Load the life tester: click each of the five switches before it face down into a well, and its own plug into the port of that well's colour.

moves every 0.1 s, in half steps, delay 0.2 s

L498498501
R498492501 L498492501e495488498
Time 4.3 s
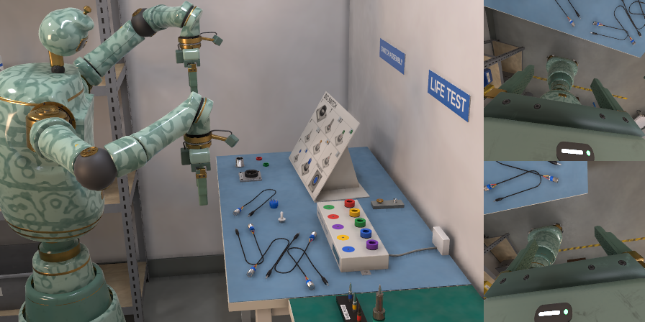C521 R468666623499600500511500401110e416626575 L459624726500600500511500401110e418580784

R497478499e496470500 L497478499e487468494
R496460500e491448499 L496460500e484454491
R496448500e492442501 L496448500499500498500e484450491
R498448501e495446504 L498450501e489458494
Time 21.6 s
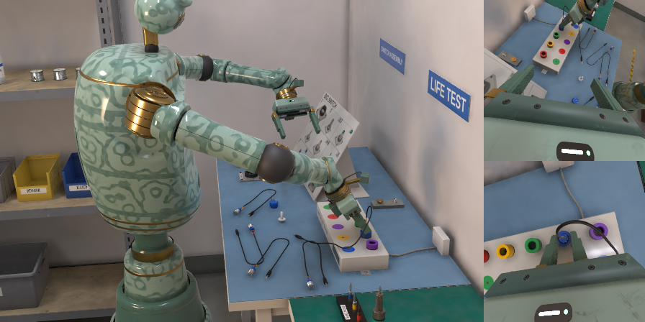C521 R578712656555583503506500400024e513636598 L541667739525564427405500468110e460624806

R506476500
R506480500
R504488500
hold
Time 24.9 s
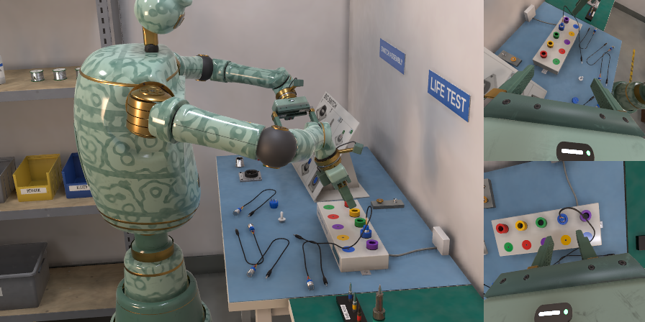C521 R563689652533594507521500402044e513620584 L541668740525564427405500468110e460624806

R460508453481450540500
R462512452478450537500
R462514452475450535500
R462516452472450532500
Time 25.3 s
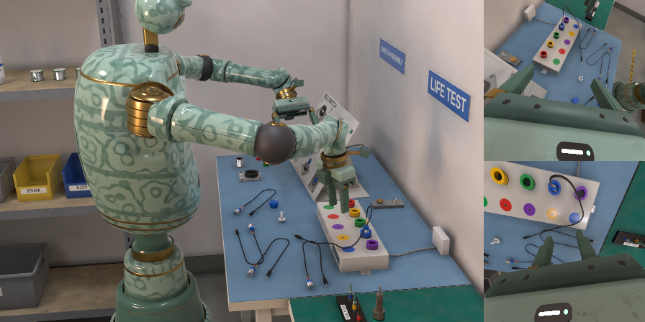C521 R555690642503600501554500416044e513618583 L541668739525564427405500468110e460624806

R464516452470450529500
R465518454467450526500
R465518454466452522500
R466522455462452519500
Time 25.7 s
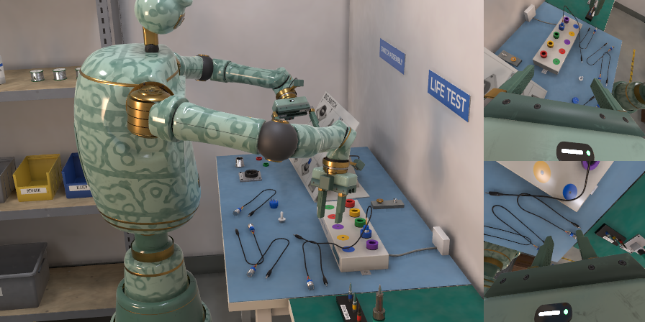C521 R547693631484596478581500441044e515618588 L541668739525564427405500468110e460624806

R466526455461452515500
R466532457462452513500
R466538457461452509500
R468550461461456504500
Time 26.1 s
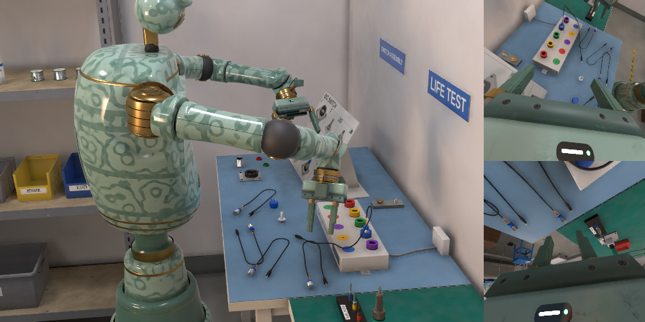C521 R540698622486584448596500473044e516621594 L541668740525564427405500468110e460624806

R470560467467460502500
R481560477478472500500
R489550487489486500500
R496530495
